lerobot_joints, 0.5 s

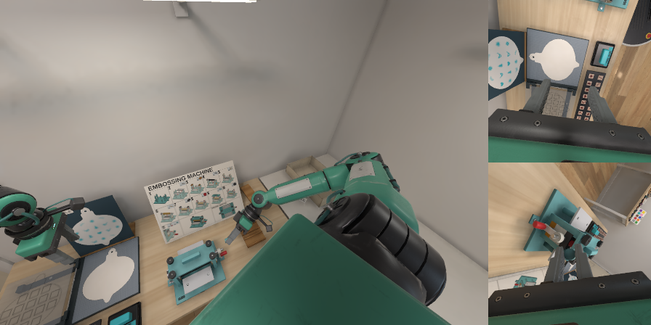R joints 21 70 -65 111 118 -33 -31, 387 -238 145, 8 79 -60, -51 55 66, 17. L joints 101 33 -115 96 -82 70 -48, 608 157 333, 0 0 -100, -95 31 0, 59. Torso joints 864. Base. Camera 116 -59 843, 54 -52 -66, -69 -73 0
{"right_j1.pos": 20.9, "right_j2.pos": 69.6, "right_j3.pos": -64.7, "right_j4.pos": 110.9, "right_j5.pos": 117.9, "right_j6.pos": -33.0, "right_j7.pos": -31.1, "right_grip.pos": 15, "left_j1.pos": 101.5, "left_j2.pos": 32.7, "left_j3.pos": -115.1, "left_j4.pos": 96.2, "left_j5.pos": -82.3, "left_j6.pos": 70.2, "left_j7.pos": -47.8, "left_grip.pos": 54, "t1.pos": 864.2, "forward.pos": 0.0, "left.pos": 0.0, "turn_left.pos": 0.0}

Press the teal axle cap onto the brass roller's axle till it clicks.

{"right_j1.pos": 16.6, "right_j2.pos": 58.6, "right_j3.pos": -58.3, "right_j4.pos": 92.4, "right_j5.pos": 131.8, "right_j6.pos": -54.1, "right_j7.pos": -60.4, "right_grip.pos": 0, "left_j1.pos": 101.5, "left_j2.pos": 32.7, "left_j3.pos": -115.1, "left_j4.pos": 96.3, "left_j5.pos": -82.3, "left_j6.pos": 70.2, "left_j7.pos": -47.8, "left_grip.pos": 54, "t1.pos": 864.2, "forward.pos": 0.0, "left.pos": -0.1, "turn_left.pos": 0.0}
